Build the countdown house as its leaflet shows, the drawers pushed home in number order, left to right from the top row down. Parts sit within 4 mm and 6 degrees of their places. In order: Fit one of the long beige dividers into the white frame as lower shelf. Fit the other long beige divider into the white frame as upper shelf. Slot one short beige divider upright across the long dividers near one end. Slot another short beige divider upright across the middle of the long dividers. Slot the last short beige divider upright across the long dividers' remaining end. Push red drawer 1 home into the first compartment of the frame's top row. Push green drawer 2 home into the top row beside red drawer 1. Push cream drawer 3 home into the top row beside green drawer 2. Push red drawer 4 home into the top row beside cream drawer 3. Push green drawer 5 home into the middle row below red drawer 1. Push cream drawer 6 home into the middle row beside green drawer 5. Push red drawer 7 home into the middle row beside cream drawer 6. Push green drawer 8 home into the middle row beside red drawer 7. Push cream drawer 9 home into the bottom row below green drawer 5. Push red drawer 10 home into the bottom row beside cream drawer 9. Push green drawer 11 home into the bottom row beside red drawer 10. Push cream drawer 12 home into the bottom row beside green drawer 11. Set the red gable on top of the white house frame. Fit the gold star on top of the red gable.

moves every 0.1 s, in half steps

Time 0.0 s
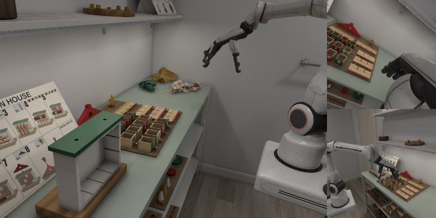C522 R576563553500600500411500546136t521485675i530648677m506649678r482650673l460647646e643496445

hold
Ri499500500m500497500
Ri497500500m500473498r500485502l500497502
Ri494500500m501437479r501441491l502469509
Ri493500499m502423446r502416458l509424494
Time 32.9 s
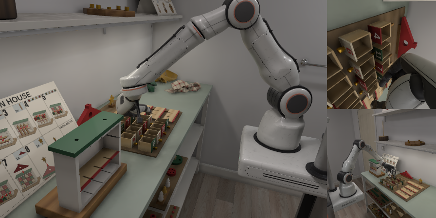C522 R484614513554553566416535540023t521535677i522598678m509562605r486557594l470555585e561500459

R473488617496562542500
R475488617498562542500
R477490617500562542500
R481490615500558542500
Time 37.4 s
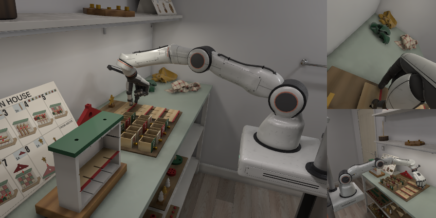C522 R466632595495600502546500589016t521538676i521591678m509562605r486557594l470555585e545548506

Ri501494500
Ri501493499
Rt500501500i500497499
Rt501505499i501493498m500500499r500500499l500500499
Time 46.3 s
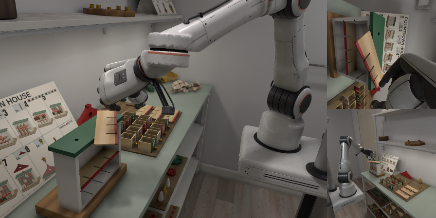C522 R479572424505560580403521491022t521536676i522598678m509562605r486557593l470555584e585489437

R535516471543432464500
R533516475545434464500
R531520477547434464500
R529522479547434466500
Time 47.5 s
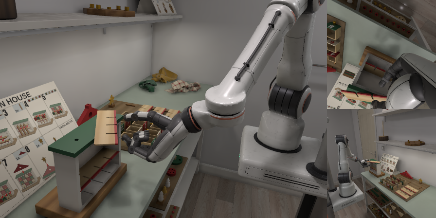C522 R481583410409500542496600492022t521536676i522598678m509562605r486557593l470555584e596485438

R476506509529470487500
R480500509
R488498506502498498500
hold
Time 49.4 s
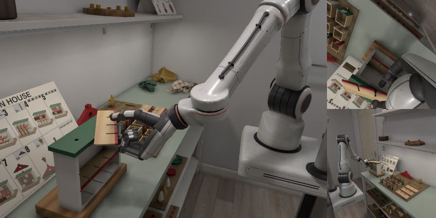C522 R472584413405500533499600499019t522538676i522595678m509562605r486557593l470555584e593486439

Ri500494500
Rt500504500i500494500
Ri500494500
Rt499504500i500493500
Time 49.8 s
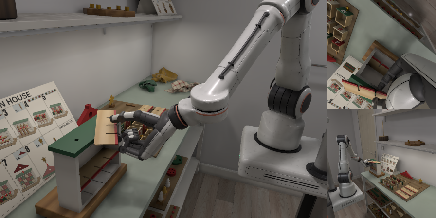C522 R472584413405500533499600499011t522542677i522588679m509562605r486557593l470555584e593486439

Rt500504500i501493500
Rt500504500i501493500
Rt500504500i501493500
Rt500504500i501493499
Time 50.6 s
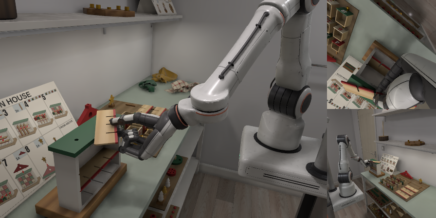C522 R472584413405500533499600499000t522551677i523575679m509562605r486557593l470555584e593486439

Rt500503499i501496499
Rt501508497i502489496m500500497r500501497l500500498
Rt501513495i503482493m500499495r500500496l501500496
Rt501516495i503482493r500500496l501501496
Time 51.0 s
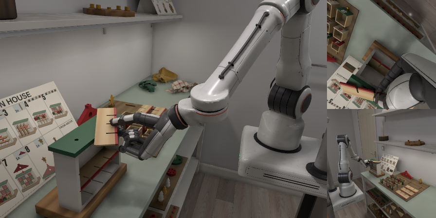C522 R472584413405500533499600499000t522553676i524572678m509561602r486557590l470555582e593486439

Rt501517495m500500495r500500496l501501496
R504494500m500500495r500500496l501501496
R510488498r500501496
R520480491498504500500i503482493m500500496r500501496l500501497
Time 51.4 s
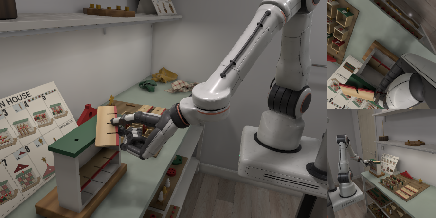C522 R473583412406500533500600499000t521554676i524573678m509561596r487557586l470557577e594485439

R535478481496512500500t502515495m500500496r499501496l500501497
R549480466496520498500
R558494456494526498500m500501496r499501497l500501497
R556510450494528498500
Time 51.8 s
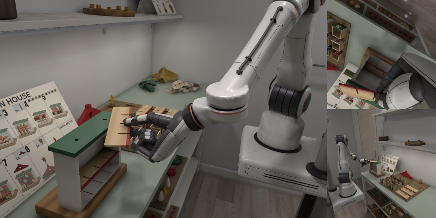C522 R484580405411503546501600495000t521554676i524573678m509562592r486558581l469558574e596486436

R542532456494528498500
R519552465494526498500m500502498r500502499l500501499
R495566474494526498500
R475572483494526498500
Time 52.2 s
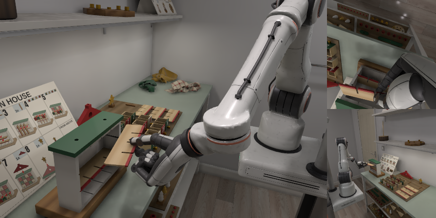C522 R487593398423507563501600490000t521554676i524573678m509564589r486560580l469559573e588493424

R464564493494522498500r499502499
R460552500494520498500
R468532501494512498500
R480514503
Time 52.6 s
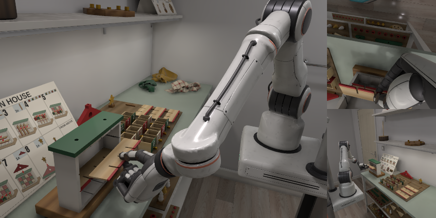C522 R480603398432510572501599487000t521554676i524573678m509564589r485561580l469559572e577503415

R490500504498500500500
hold
hold
hold
R498502502502498504500
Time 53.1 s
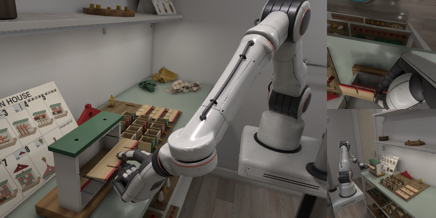C522 R479603398432510572501599486000t521554676i524573678m509564589r485561580l469559572e577504415

R496504502504498506500
R496506502506500508500
R496504500506500508500
hold
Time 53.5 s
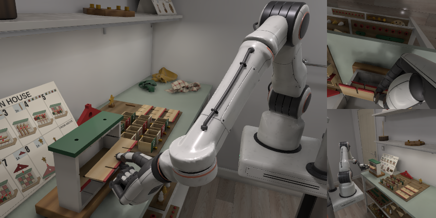C522 R478604398431504572496599490000t521554676i524573678m509564589r485561580l469559572e575506413

R500500502
hold
hold
hold
R498498504
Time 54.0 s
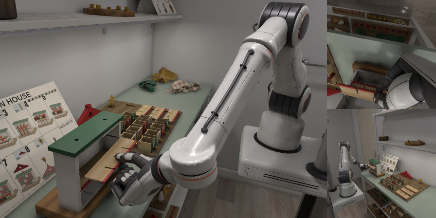C522 R478604398431503572495599491000t521554676i524573678m509564589r485561580l469559572e575506413

R494498506
R492498506
R492498504
R492498502
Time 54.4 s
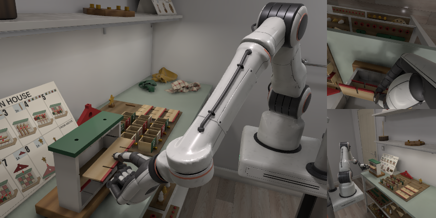C522 R476604399431504572496599491000t521554676i524573678m509564589r485561580l469559572e574506413

R494498504
R498498506
R500498506t503516495
R496498504500504502500
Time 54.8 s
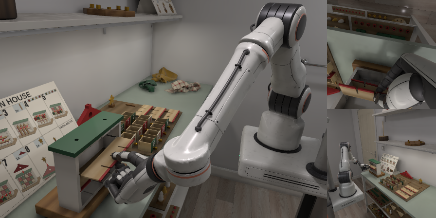C522 R475604400431504572496599491000t521554676i524573678m509564589r485561580l469559572e574507413

R494498502500506502500
R492498500500506500500
R494498500500506500500
R496498500
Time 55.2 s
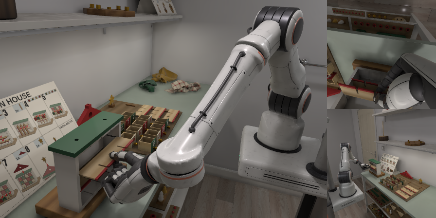C522 R473604400434503575495599491000t522554676i524573678m509564589r485561580l469559572e572509412

R498498500
R498498502
R494498504
R492498504
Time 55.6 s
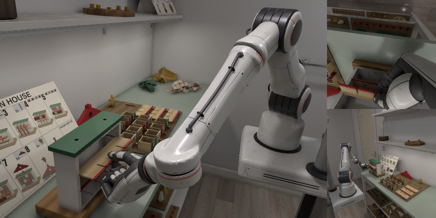C522 R472604400435503576494599491000t522554676i524573678m509564589r485561580l469559572e571510412

R492498504
R492498504
R492498506
R492498506
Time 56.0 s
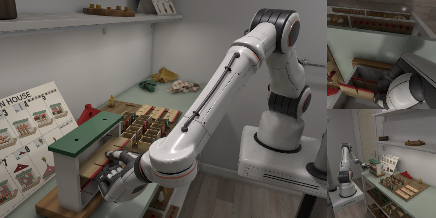C522 R470604401435503576495599491000t522554676i524573678m509564589r485561580l469559572e570510412

R490498504
R490498504
R492498504
R492498504
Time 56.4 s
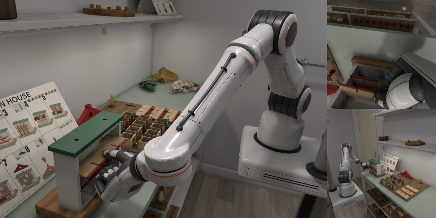C522 R468604402435503576495599491000t522554676i524573678m509564589r485561580l469559572e569511413

R492498504
R492498506
R492498506
R492498504
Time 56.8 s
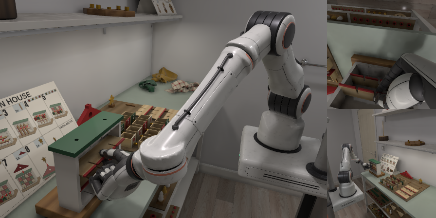C522 R465604402435503576494599491000t522554676i524573678m509564589r485561580l469559572e568512413

R492498504
R492498506
R492498506
R492498504
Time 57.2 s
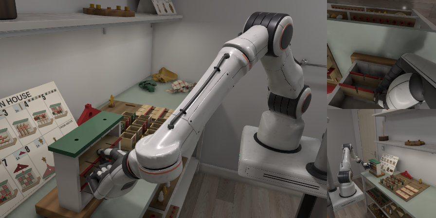C522 R463604403435503576495599491000t522554676i524573678m509564589r485561580l469559572e567512413

R490498504
R490498504
R492498504
hold
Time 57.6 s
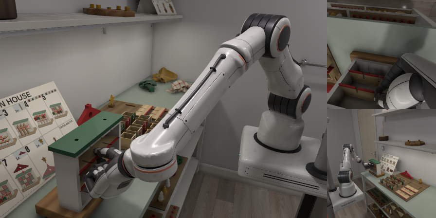C522 R461604404435503576495599491000t522554676i524573678m509564589r485561580l469559572e566513413

hold
R500498502500500500500t502512496i502487495
Rt501504499i501496499
Rt500499500i500501500
Rt500499500i500501500
Rt500498500i500502500
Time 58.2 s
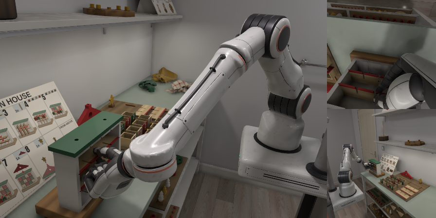C522 R461604404435503576495599491000t522551677i524575678m509564589r485561580l469559572e566514413

Rt500498500i499502500
Rt500494500i499508500m500499502r500499502l500499502
Rt500489500i498515500m500501505r500500505l500500504
Rt500485500i498520501m500499507r500498505l500498505
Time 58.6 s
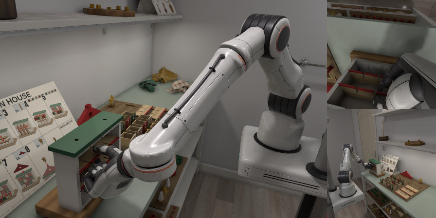C522 R460604404435503576495599491005t521546677i523581678m509564591r485560582l468559574e566514413

Rt500488500i499516500m500498511r500497509l502497508
Rt500494500
Rt500499500m500501505r500501505l501500504
Rt500501500m500500503r500500503l500500503
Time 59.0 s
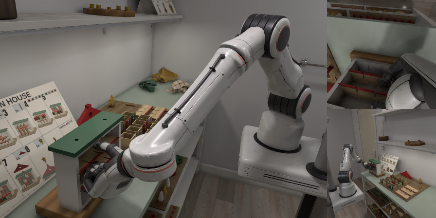C522 R461604404435503576495599491023t521535677i522596678m509563602r485558591l469556582e566514413

Ri499502500m500500503r500500503
R504498502r500499502
Rr500499501
R506498500
R518498497m499500501
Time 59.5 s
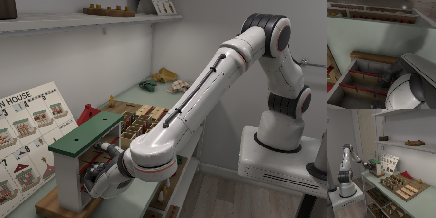C522 R461604404435503576495599491022t521536677i521597678m509562605r486557593l469556584e566513413

R532498493
R546498496496504504500
R556498506490510506500i500499500
R559498532484520511500
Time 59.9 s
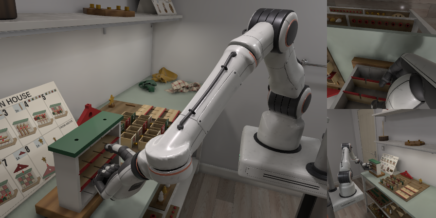C522 R470604403437504578492599488023t521536677i521598678m509562605r486557593l469556584e570509414

R556498558481530515500
R553500582477536517500
R550500590477540519500
R546500594477542519500
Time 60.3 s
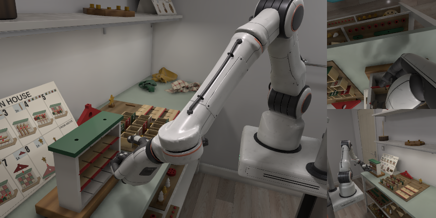C522 R483605419457511589475594477022t521536677i522597678m508562605r486557593l469556584e575501422

R546502596477544519500
R544500598479546521500
R542498596481548523500
R542498602479552525500
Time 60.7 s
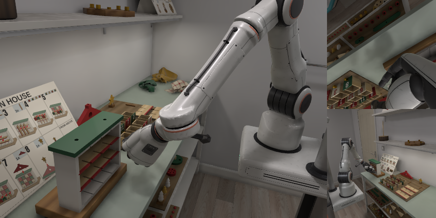C522 R492606438482520596455585474022t521536677i522597678m508562605r486557593l469556584e578494432

R538500605479552527500
R530498601481554527500l501500501
R524498603481556529500
R520498607483558531500
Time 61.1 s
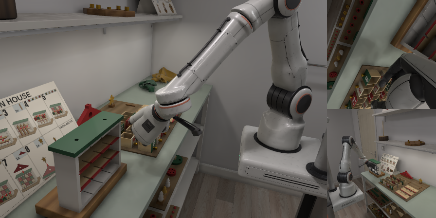C522 R502607460516535592430570485022t521536677i522597678m508562605r486557593l470556585e582489443

R516498605485558531500
R514496606487560533500
R514496608487560533500
R514496608489558534500
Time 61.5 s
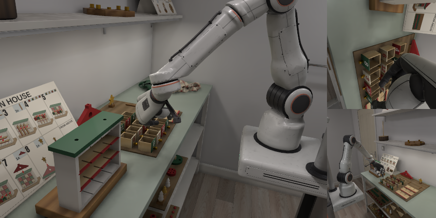C522 R507608485546555569414548519022t521536677i522597678m508562605r486557593l470556585e583487453

R514496606493558534500i501500500
R514496606495558534500
R516496605495558534500
R518498607497558534500
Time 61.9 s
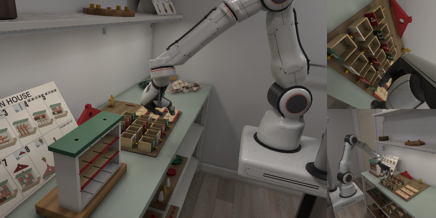C522 R511608506556572541421529554022t521536677i523597678m508562605r486557593l470556585e585486461

R520498609499560534500i499500500
R522498607501558534500
R522498609503558534500
R522498605505558534500
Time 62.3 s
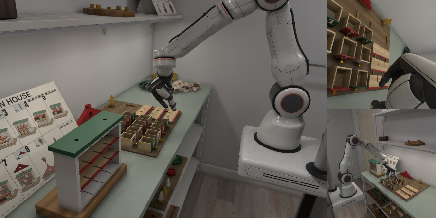C522 R515609528548586516448513585022t521536677i522597678m508562605r486557593l470556585e586486469

R524500609505560534500
R528500609507558534500
R526500607509556534500
R528502609509558534500
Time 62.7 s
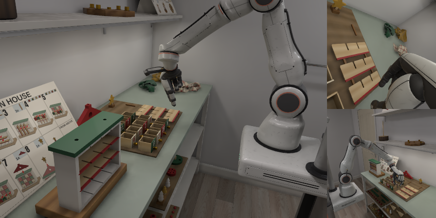C522 R520610550528596500490503599022t521536677i522597678m508562605r486557593l470556585e585487477

R528504607511558534500
R526510601511556534500
R524516589511552530500
R519524567509542524500
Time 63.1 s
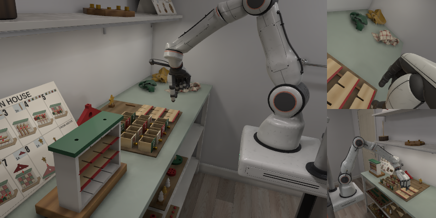C522 R524613572503600499532500595022t521536677i522598678m508562605r486557593l470556585e584491486

R512528544507530516500
R505524522504518508500
R500516506
hold
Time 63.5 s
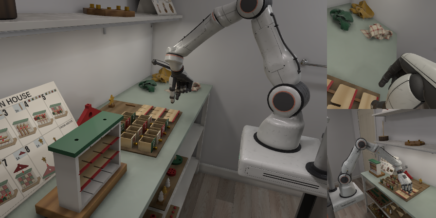C522 R525618578495600502546501589022t521536677i522598678m508562605r486557593l470556585e581493491

hold
hold
hold
hold
R502500498
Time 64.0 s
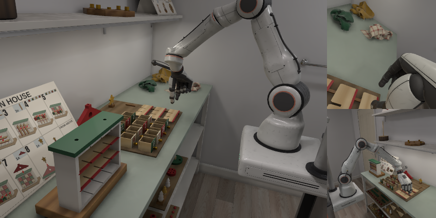C522 R525618578495600502546500589022t521536677i522598678m508562605r486557593l470556585e581494491

R500500496
hold
hold
hold
